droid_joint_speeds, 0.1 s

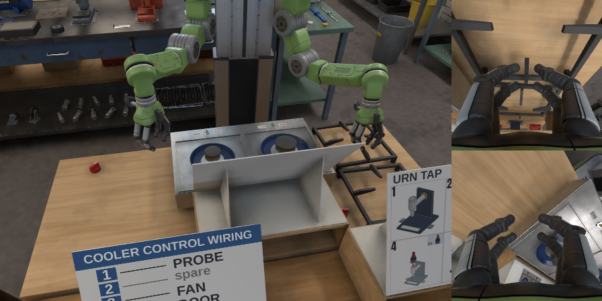R joints 20 -12 83 38 126 140 -38, 492 -348 189, 1 0 -100, -81 59 0, 38, tips 18 -27 147, 18 27 146, -18 27 146, -18 -27 147. L joints 35 -18 40 86 147 117 26, 429 409 79, 26 4 -97, -16 99 0, 23, tips 18 19 146, 18 -19 147, -18 -20 147, -18 19 147. Torso joints 774. Base. Camera 1332 -155 880, -75 4 -66, 6 100 -1

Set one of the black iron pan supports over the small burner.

[0.00, 0.00, 0.00, 0.00, 0.00, 0.00, 0.00, 0.70, 0.000, 0.000, 0.000, 0.000, 0.000, 0.000, 0.000, 0.000, 0.000, 0.000, 0.000, 0.000, 0.02, 0.04, -0.19, -0.07, 0.17, -0.32, 0.12, 0.82, 0.000, 0.000, 0.000, 0.000, 0.000, 0.000, 0.000, 0.000, 0.000, 0.000, 0.000, 0.000, 0.000, 0.000, 0.000, 0.00]
